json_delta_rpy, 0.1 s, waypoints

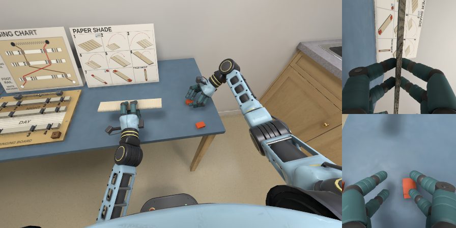R 558 -176 899, -3 63 -77, 100 9 4, 36, tips 19 -27 131, 19 25 132, -19 25 133, -19 -25 132. L 505 105 982, 100 0 0, 0 7 100, 0, tips 19 6 126, 19 -10 126, -19 -11 126, -19 4 127. Base. Camera 123 -10 1406, 58 -8 -81, -13 -99 0

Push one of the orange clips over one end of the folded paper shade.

{"right": {"position": {"x": 1.7, "y": 1.5, "z": 15.0}, "rotation": {"roll": 0.3, "pitch": 2.1, "yaw": 0.1}, "grip": 0.51, "thumb": {"thumb_x": 0.0, "thumb_y": -10.3, "thumb_z": -0.3}, "index": {"index_x": 0.0, "index_y": 11.6, "index_z": -0.3}, "middle": {"middle_x": 0.0, "middle_y": 3.0, "middle_z": -1.5}, "ring": {"ring_x": 0.0, "ring_y": -11.6, "ring_z": -0.3}}, "left": {"position": {"x": 1.3, "y": -0.6, "z": -0.2}, "thumb": {"thumb_x": 0.0, "thumb_y": -15.6, "thumb_z": -8.7}, "index": {"index_x": 0.0, "index_y": 27.4, "index_z": -18.8}, "middle": {"middle_x": 0.0, "middle_y": 31.4, "middle_z": -25.6}, "ring": {"ring_x": 0.0, "ring_y": -22.7, "ring_z": -13.7}}, "base": {"forward": -0.1, "left": 0.3, "turn_left": 0.0}}
